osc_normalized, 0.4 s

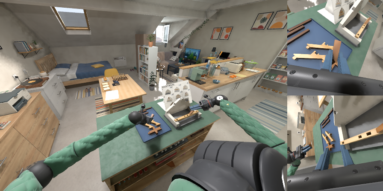R 404 -778 1069, 65 50 -57, -10 -70 -71, 30. L 551 -436 1036, 17 -77 -61, -95 -29 10, 15. Base. Camera 130 -62 1610, 68 -50 -54, -59 -81 0

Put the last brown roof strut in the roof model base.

[0.137, 0.567, 0.101, 0.074, -0.104, -0.044, 0.45, -0.168, -0.370, 0.078, -0.326, -0.052, -0.193, 1.00, 0.000, 0.000, 0.000]
